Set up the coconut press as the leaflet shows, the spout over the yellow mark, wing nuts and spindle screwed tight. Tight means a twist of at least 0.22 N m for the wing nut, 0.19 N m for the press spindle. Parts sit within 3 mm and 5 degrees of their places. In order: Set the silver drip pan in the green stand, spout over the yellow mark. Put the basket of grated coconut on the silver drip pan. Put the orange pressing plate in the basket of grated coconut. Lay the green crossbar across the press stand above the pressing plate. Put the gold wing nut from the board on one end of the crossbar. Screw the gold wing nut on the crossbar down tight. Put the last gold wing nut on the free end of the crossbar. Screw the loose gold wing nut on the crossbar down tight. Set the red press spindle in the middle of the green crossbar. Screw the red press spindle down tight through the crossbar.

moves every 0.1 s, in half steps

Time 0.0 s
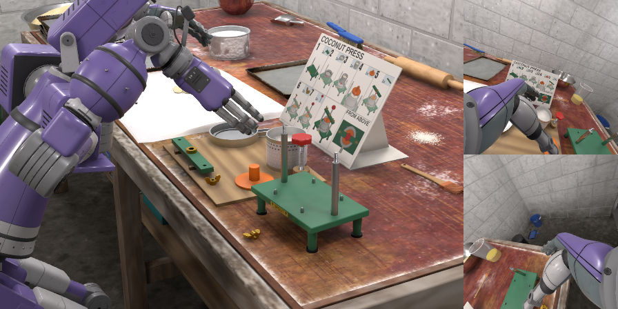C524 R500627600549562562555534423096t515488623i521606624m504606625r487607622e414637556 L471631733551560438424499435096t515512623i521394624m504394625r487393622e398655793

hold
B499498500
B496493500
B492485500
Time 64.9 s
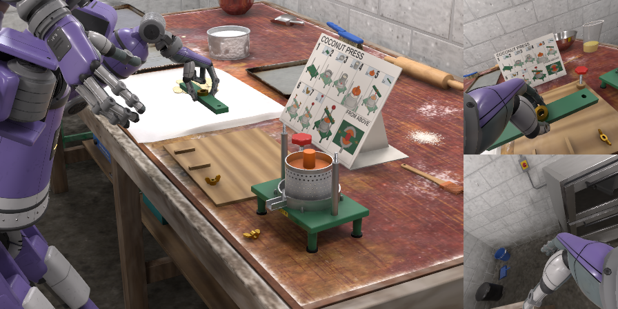C524 R461590520573561529509534406096t515488623i521606624m504606625r487607622e357589528 L479668739512596476411500455030t515476624i524431625m507431625r490458556e388667739

L545418488500496500500e568452558
L546422487500496500500e568444556
L543432489500494500500
L534444489
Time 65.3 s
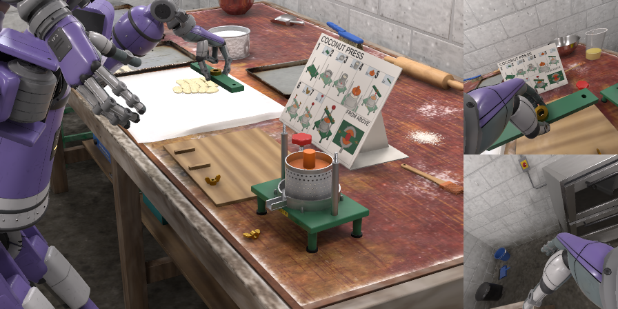C524 R461590520573562529509534406096t515488623i521606624m504606625r487607622e358589528 L488654736513596476412499452030t515476624i524431625m507431625r490458556e402656750

L523460494
L514474497
hold
L502492499
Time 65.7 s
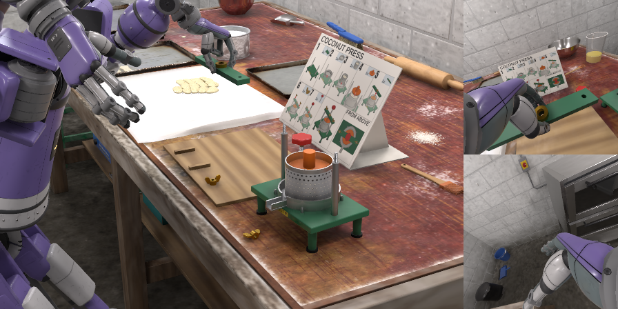C524 R461590520573561529509534406096t515488623i521606624m504606625r487607622e358589528 L490650735513596476412500452030t515476624i524431625m507431625r490458556e406651753

hold
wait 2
B500498500
B501494500
B503490500
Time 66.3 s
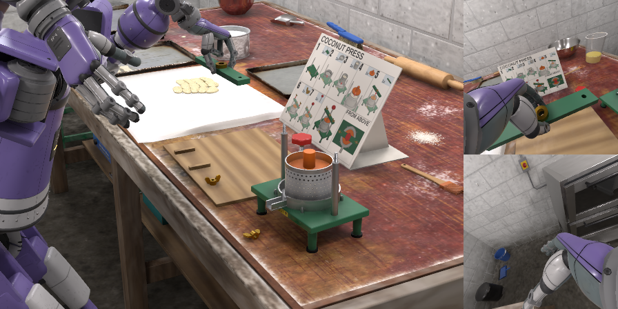C524 R461590519573561529509534406096t515488623i521606624m504606625r487607622e358589527 L490650734513596476412500452030t515476624i524431625m507431625r490458556e406651752

B504486500
L501494497500498500500 B504482500
B505477500
B506474500
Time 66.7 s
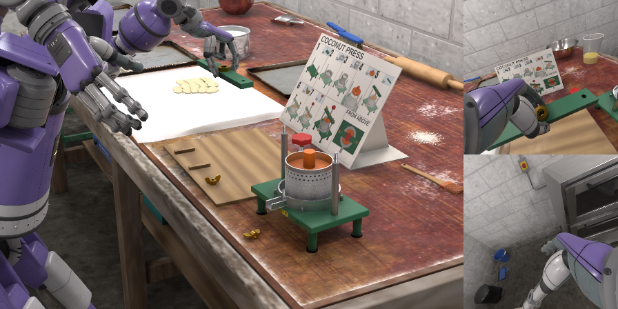C524 R463590510573561529509534406096t515488623i521606624m504606625r487607622e359589520 L492650726513596476413500451030t515476624i524431625m507431625r490458556e408651745

B507471500
B508468500
B508466500
B509464500
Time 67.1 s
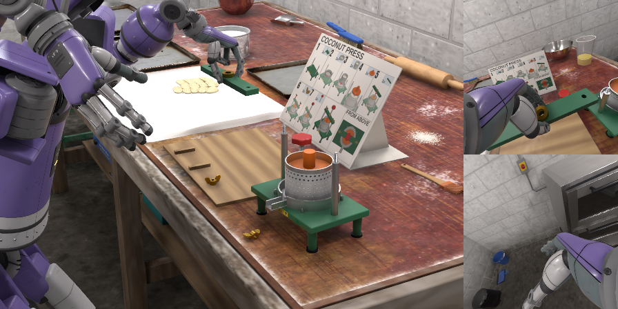C524 R466590497573562529509534406096t515488623i521606624m504606625r487607622e362589507 L495650713513596476413500451030t515476624i524431625m507431625r490458556e411651732

B509462500
B509460500
B509460500
B510460500
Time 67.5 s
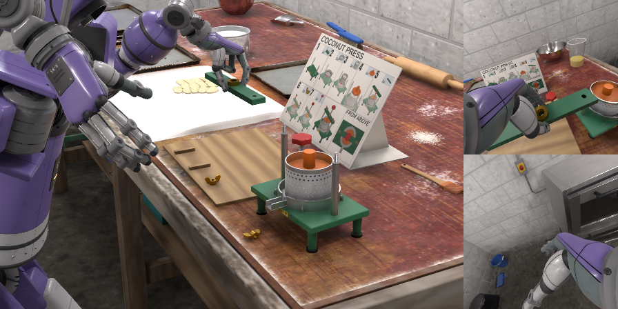C524 R469590480573561529509534406096t515488623i521606624m504606625r487607622e365589491 L498650696513596476413500451030t515476624i524431625m507431625r490458556e414651716

B510460500
B509460500
B509462500
B509463499
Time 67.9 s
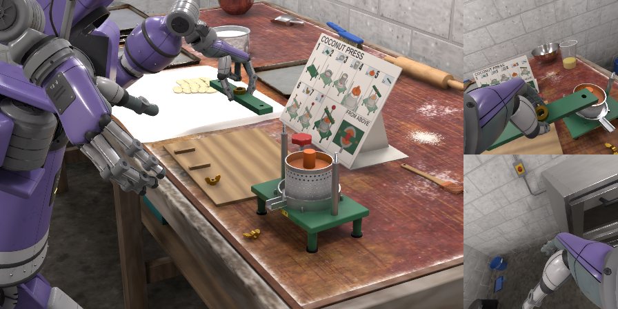C524 R473590463573561529509534406096t515488623i521606624m504606625r487607622e368589474 L502650679513596476413500451030t515476624i524431625m507431625r490458556e417651699

B508466499
B507468500
B507470500
Lt507459482i497522492r500499500 B507473500
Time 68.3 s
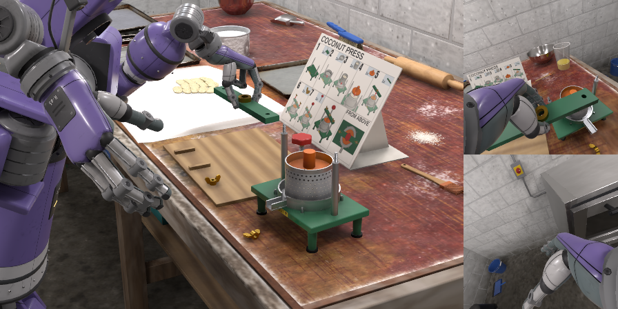C524 R475590450573561529509534406096t515488623i521606624m504606625r487607622e371589460 L504650666513596476413500451030t515476624i524431625m507431625r490458556e420651686

B506477500
B505481500
B503485500
B502489500
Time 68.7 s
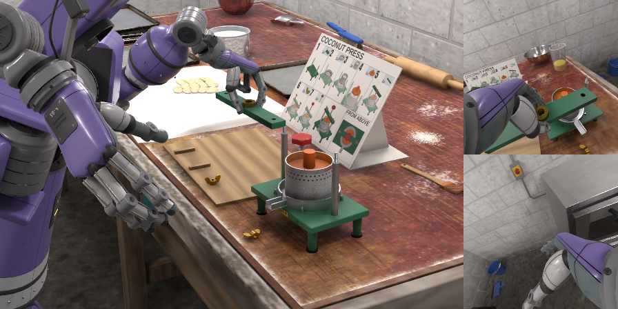C524 R477590443573562529509534406096t515488623i521606624m504606625r487607622e373589452 L506650659513596476413500451030t516476624i524431625m507432625r490457556e422651677

B501493500
hold
hold
hold
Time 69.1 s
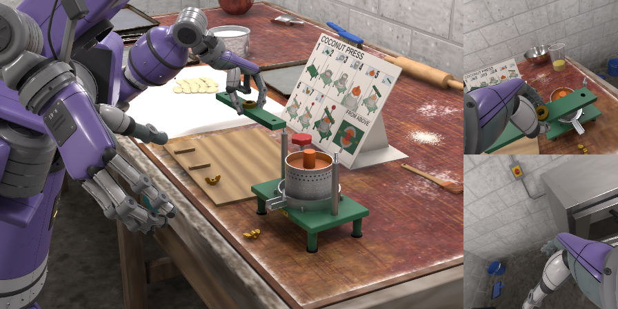C524 R477590442573561529509534406096t515488623i521606624m504606625r487607622e373589450 L506650658513596476413500451030t516476624i524431625m507432625r490457556e422651676

hold
hold
hold
hold
L500496500t504459482
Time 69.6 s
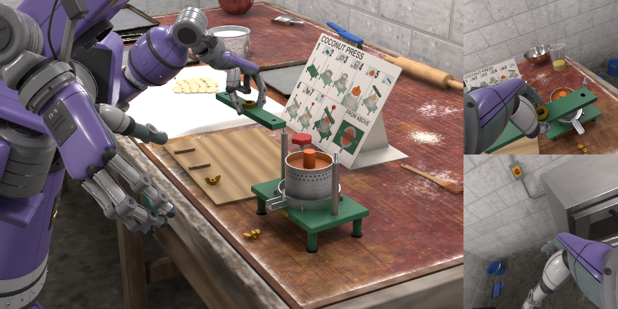C524 R477590442573561529509534406096t515488623i521606624m504606625r487607622e373589450 L506650658513596476413500451030t516476624i524431625m507432625r490457556e422651676

L506496498
L516498496
L535500491
L551502488
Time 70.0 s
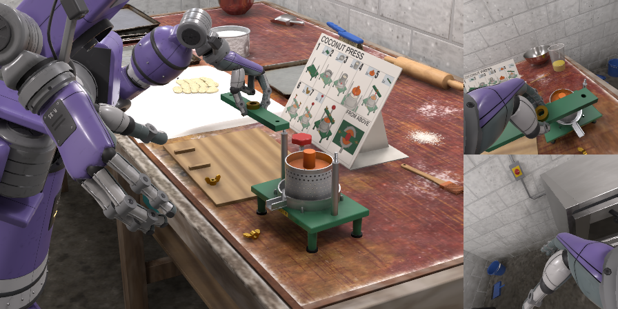C524 R477590442573561529509534406096t515488623i521606624m504606625r487607622e373589450 L510651657513596476413500451030t515476624i524432625m507431625r490457556e424648677

L570506481
L581510477
L587516476e558440513
L585520482499498498500e566482493
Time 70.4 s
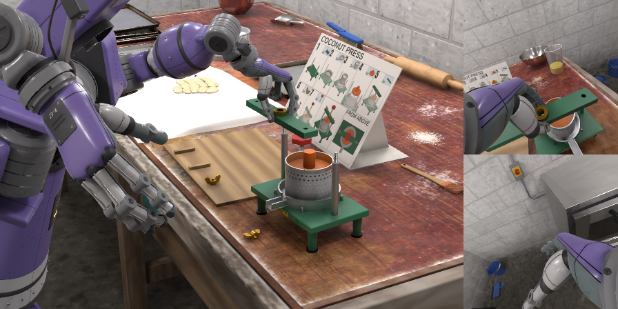C524 R477590442573562529509534406096t515488623i521606624m504606625r487607622e373589451 L526654652512596476413499452030t515476624i524432625m507431625r490457556e434636681

L573522484
L558520483
L538516486
L523508492
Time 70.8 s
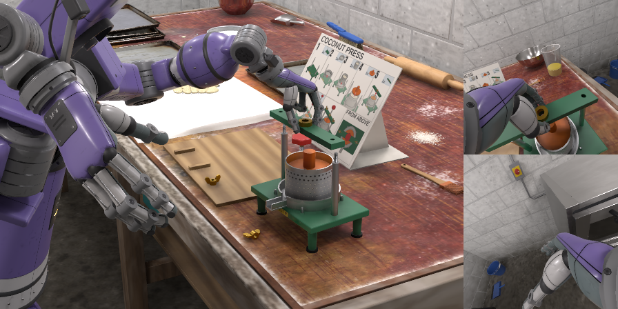C524 R477590442573562529509534406096t515488623i521606624m504606625r487607622e373589450 L538659650513596476413499451030t515476624i524432625m507431625r490457556e445641676

L509500497
hold
hold
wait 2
L498496501
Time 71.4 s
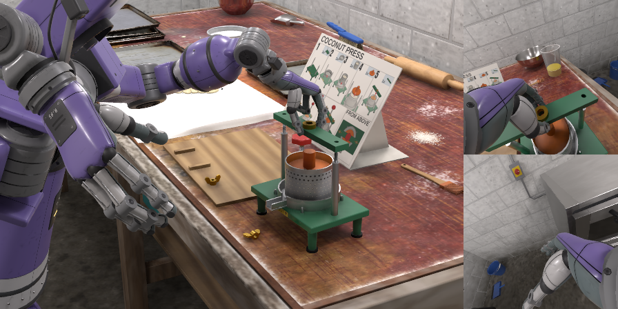C524 R477590442573561529509534406096t515488623i521606624m504606625r487607622e373589450 L539660649513596476413500451030t515476624i524432625m507431625r490457556e446642675

L498500501
L498504501
L500510500
L500518500
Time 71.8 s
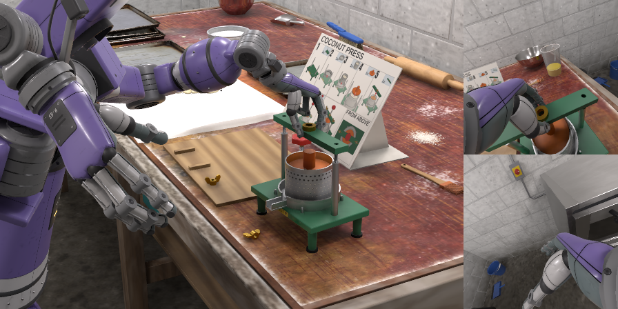C524 R477590442573561529509534406096t515488623i521606624m504606625r487607622e373589450 L539662649513596476413500451030t515476624i524432625m507431625r490457556e445642675

L498524501
L498524501
L498520501
L500512500
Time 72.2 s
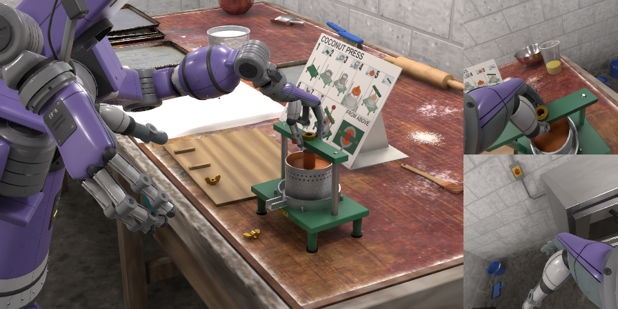C524 R477590442573561529509534406096t515488623i521606624m504606625r487607622e373589450 L539668649513596476413500451030t515476624i524432625m507431625r490457556e443644675

L500508500t504468489i498517495m499516494
Lt501489498i499506499m500506499
L497500499t500501500i500499500m500499500
Lt500501500i500499500
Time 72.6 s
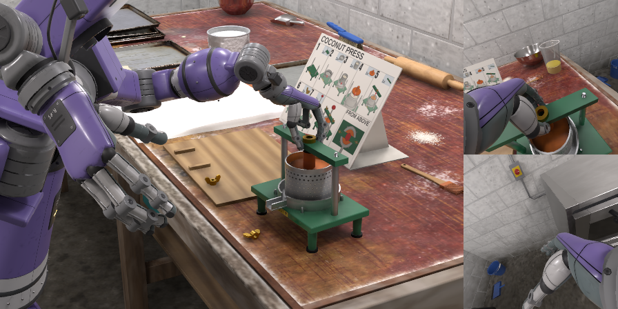C524 R477590442573561529509534406096t515488623i521606624m504606625r487607622e373589450 L539669649514596476413500451032t515478625i524430626m507430626r490457556e443645675

Lt500501500i500498500m500499500
Lt500502500i500498500m500498500
Lt500506499i500495499m500495499r500501502
Lt500507499i500492499m500491499r500501505
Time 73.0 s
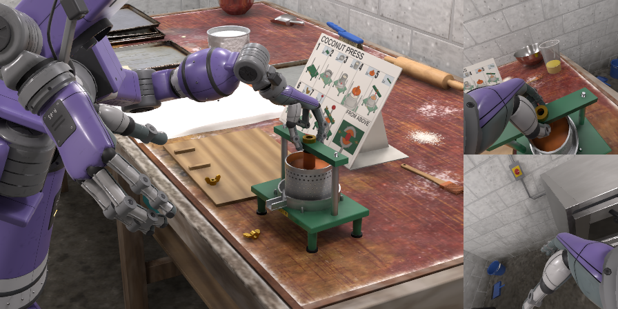C524 R477590442573561529509534406096t515488623i521606624m504606625r487607622e373589450 L539669649513596476413500451039t515480624i524427625m507427625r490457556e443645675

Lt500504500i500494500m500494500r500501505
Li500499500m500499500r500501505
Lr500501505
Lt500499500i500501500r500501504
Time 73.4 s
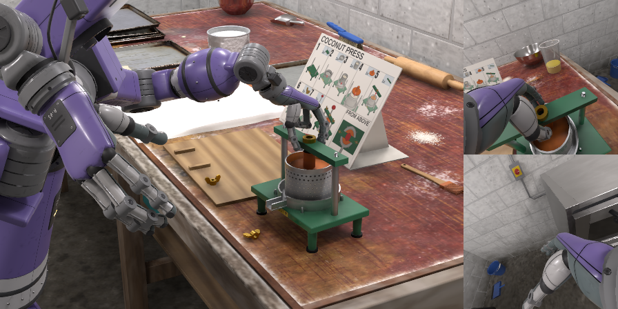C524 R477590442573561529509534406096t515488623i521606624m504606625r487607622e373589450 L539669649513596476413500451047t515485624i524422625m507422625r490459563e443645675

Lr500501503
hold
hold
L500494500
L500486500
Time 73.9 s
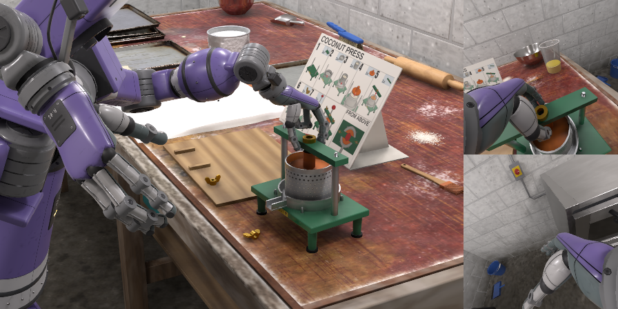C524 R477590442573561529509534406096t515488623i521606624m504606625r487607622e373589450 L539669649513596476413500451047t515484624i524422625m507423625r490460566e443645675

L501468502
L499452503
L498436505
L495430508
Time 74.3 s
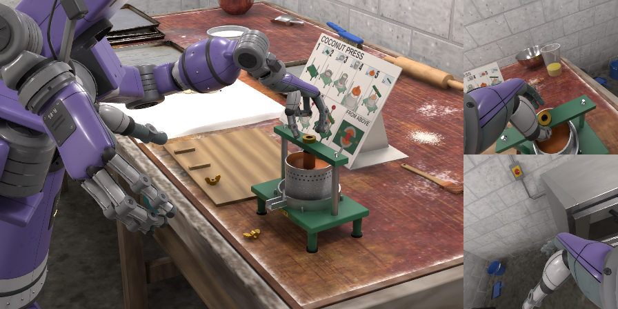C524 R477590442573561529509534406096t515488623i521606624m504606625r487607622e373589450 L539660650513596476413500451047t515484624i524422625m507423625r490460566e445642675

L496440508
L498458507
L500480504
hold
